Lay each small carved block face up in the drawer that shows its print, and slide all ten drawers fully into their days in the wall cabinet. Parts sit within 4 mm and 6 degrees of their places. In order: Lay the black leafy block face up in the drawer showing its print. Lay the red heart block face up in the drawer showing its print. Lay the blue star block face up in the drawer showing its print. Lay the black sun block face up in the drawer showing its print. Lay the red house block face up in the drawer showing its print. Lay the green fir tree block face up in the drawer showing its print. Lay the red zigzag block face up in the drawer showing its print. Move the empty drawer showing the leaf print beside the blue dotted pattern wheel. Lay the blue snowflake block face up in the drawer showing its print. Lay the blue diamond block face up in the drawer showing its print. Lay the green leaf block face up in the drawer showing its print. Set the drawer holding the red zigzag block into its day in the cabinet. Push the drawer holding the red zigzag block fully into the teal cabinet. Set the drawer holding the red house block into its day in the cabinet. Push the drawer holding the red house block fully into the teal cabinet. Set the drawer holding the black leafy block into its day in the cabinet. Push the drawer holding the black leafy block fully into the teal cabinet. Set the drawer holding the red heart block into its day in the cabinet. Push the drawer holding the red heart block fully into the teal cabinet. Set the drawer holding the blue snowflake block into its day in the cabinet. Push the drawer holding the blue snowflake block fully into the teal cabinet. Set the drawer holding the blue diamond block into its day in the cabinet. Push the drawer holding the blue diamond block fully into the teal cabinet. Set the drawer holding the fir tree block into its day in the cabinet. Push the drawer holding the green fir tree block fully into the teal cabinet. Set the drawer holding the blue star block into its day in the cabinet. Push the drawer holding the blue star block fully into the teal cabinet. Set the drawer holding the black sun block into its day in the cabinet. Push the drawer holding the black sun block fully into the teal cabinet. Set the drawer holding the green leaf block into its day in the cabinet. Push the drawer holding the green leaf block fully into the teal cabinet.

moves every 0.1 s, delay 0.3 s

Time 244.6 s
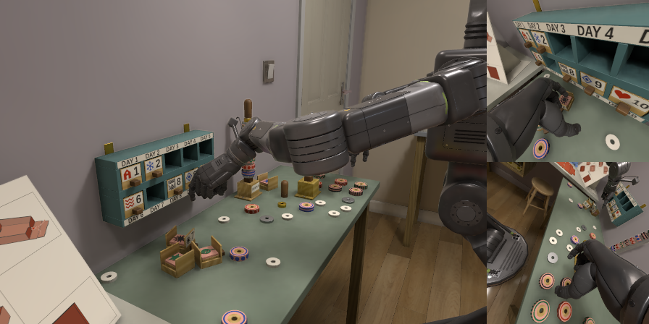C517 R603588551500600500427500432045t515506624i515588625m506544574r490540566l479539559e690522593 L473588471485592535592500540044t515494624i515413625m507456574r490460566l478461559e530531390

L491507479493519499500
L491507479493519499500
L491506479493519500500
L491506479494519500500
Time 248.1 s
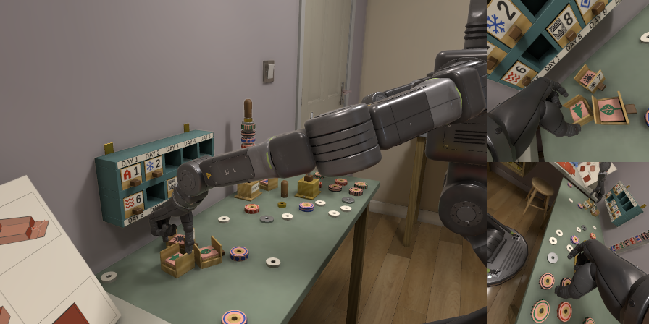C517 R603588551500600500427500432045t515506624i515588625m506544574r490540566l479539559e690522593 L459604436500600500578500438044t515494624i515413625m507456574r490460566l478461559e536528378

L500503500
hold
hold
Lt500498500i500503500
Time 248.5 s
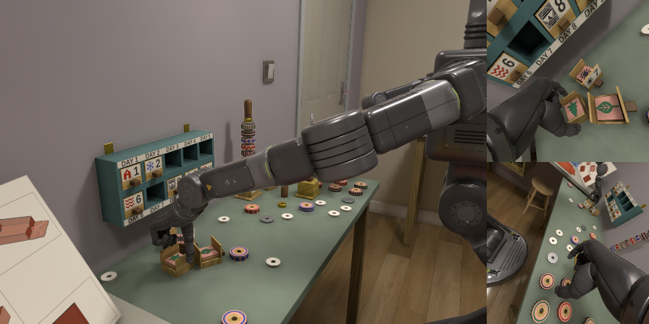C517 R602588551500600500427500432045t515506624i515588625m506544574r490540566l479539559e690522593 L459609436500600500578500438044t515494624i515413625m507456574r490460566l478461559e536530380

Lt500492500i500508500
Lt500489500i500512500
Lt500499500i500502500
Lt500493499i500508499m500500499r500499499l501500499
Lt501484498i501516498m500500497r500500497l501500497
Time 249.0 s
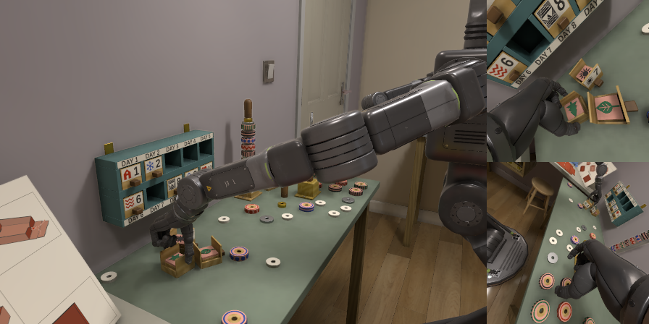C517 R602588551500600500427500432045t515506624i515588625m506544574r490540566l479539559e690522593 L459610436500600500578500438036t515489625i515419626m507456574r490460566l478461559e536530380

L501497500t502477497i502522497
L501486500500499500500m500500497r500500497
L502474500500496500500t502475496i503524496m500500497r500500497l500500498
L503471499500490500500i502524495m500500497l501499498e503482490
L505476497500485500500m500500497r500500497l501499498
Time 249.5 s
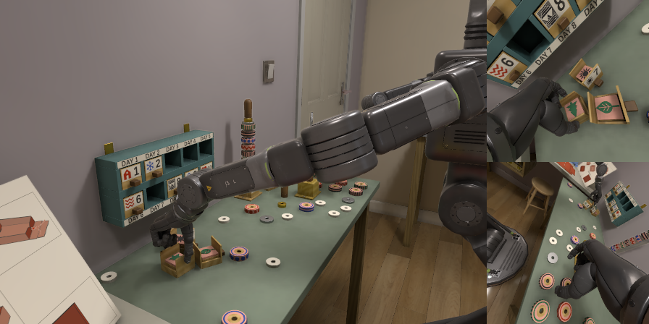C517 R602588551500600500427500432045t515506624i515588625m506544574r490540566l479539559e690522593 L459608436500600500579500438034t515487624i515420626m507456571r491460563l479461557e536529379

L506483496500481500500m500500497r500500497l500499498
L506489496500480500500
L506493497500480500500m500500497r499499498l500500498
L506494496500480500500
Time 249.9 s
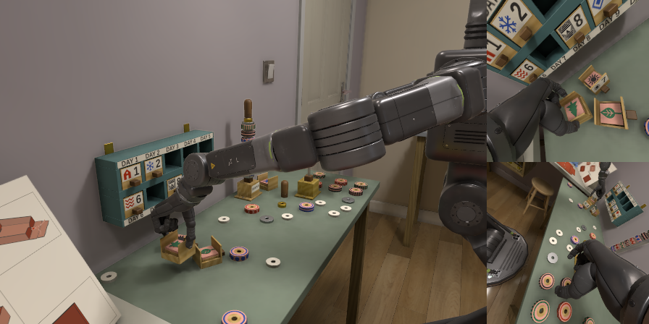C517 R603588551500600500427500432045t515506624i515588625m506544574r490540566l479539559e690522593 L460599434500600500589500454034t515487624i515421625m507456567r491460560l479460554e537524375

L506496496500480499500m500499498r500499498l500499498
L505497496500480500500
L505497497500480500500
L506497497500480500500m500499499r499498499
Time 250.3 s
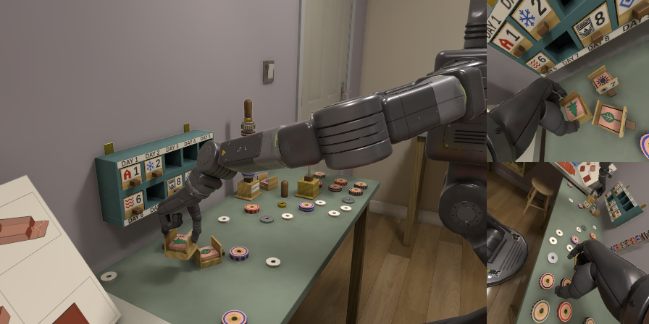C517 R602588551500600500427500432045t515506624i515588625m506544574r490540566l479539559e690522593 L462596433500600500598500480034t515487624i515421625m507456564r490459557l479459552e538523373

L506498497500480500500
L506499496500481500500
L505499496500481500500
L506499496500480500500e495498507
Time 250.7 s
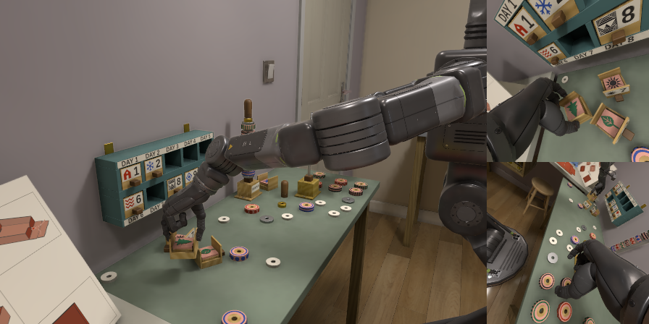C517 R602588551500600500427500432045t515506624i515588625m506544574r490540566l479539559e690522593 L465596431500600500600500508035t515487624i515421625m507455563r490458556l478459551e538524374

L506499497500480500500e494499509
L506499496500480500500
L506500496500481499500
L506500496500481499500
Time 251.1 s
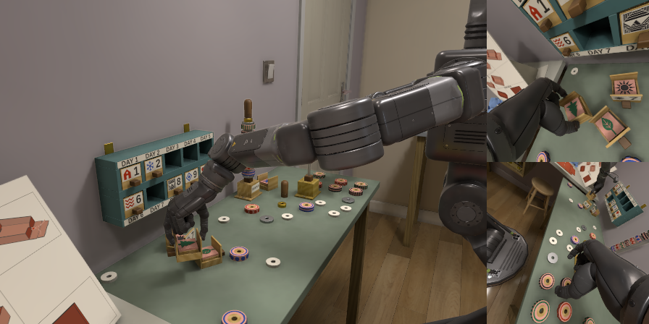C517 R602588551500600500427500432045t515506624i515588625m506544574r490540566l479539559e690522593 L467596429499600500594501535035t515487624i515421625m507455563r490458556l478459551e536524377

L505500496500480500500
L505500497499480500500
L506500496499480500500
L506501496500481500500t501475495r500499500
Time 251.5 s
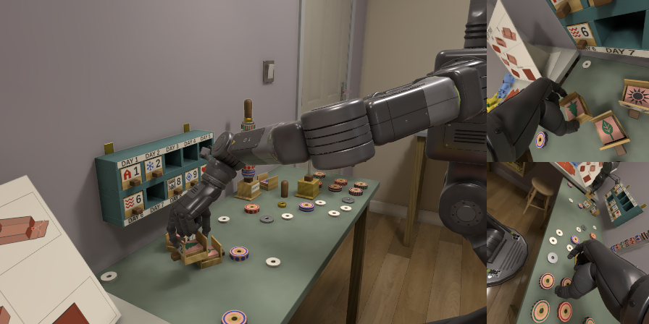C517 R602588551500600500427500432045t515506624i515588625m506544574r490540566l479539559e690522593 L469596428500600501581500559035t515487624i515421625m507455563r490458556l478459551e534526380

L506502496500481500500
L505503496500480500500
L506505496500480499500
L506509495500480499500e495504512
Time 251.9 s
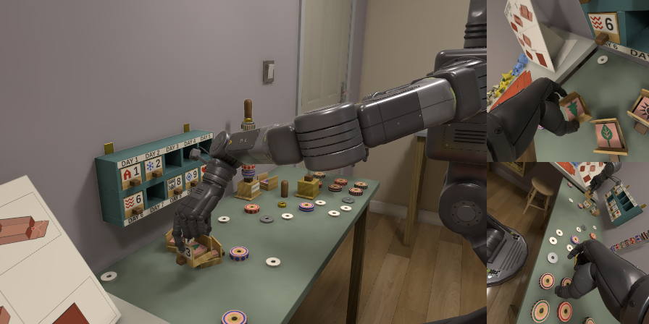C517 R602588551500600500427500432045t515506624i515588625m506544574r490540566l479539559e690522593 L471597426499600500562500578035t515487624i515420625m507455563r490457556l478459551e532528385

L506517496500481500500
L505523496500483500500
L503525498500489500500
L501520499
